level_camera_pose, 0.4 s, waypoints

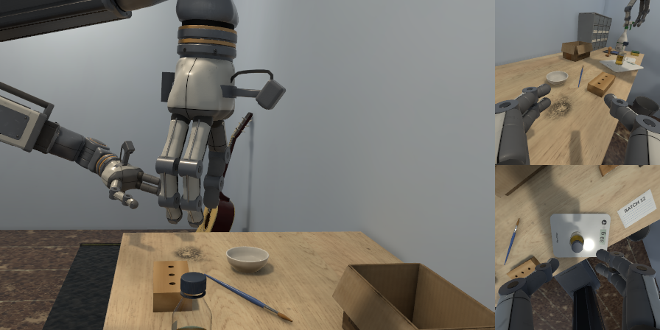R -44 121 474, -1 100 -2, -28 -3 -96, 55, tips 0 -36 146, 12 36 147, -12 35 147. L -185 242 936, 72 26 -64, -66 -1 -75, 80, tips 0 49 145, 12 -47 146, -12 -48 147. Camera 350, 1 17 99, 100 -6 0
R489530368499600498472497404055t500500500i500500500m500500500 L454560484572526436434499425080t500500500i500500500m500500500

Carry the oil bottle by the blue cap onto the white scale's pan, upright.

done
